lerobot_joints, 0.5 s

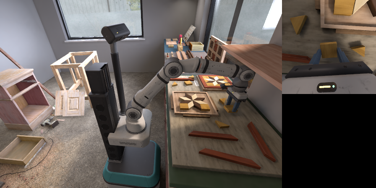R joints 0 32 68 0 80 -9, 675 0 83, -1 -1 -100, -15 99 -1, 53. Torso joints 248. Base. Camera 247 -730 630, -15 83 -54, 99 14 -5
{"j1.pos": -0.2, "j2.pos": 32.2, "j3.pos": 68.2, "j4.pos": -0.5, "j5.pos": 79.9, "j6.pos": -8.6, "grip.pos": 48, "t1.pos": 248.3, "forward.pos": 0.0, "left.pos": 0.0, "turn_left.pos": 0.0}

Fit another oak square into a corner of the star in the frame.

{"j1.pos": -9.4, "j2.pos": 21.4, "j3.pos": 83.3, "j4.pos": -0.3, "j5.pos": 75.6, "j6.pos": 4.7, "grip.pos": 39, "t1.pos": 248.4, "forward.pos": 0.0, "left.pos": 0.0, "turn_left.pos": 0.0}
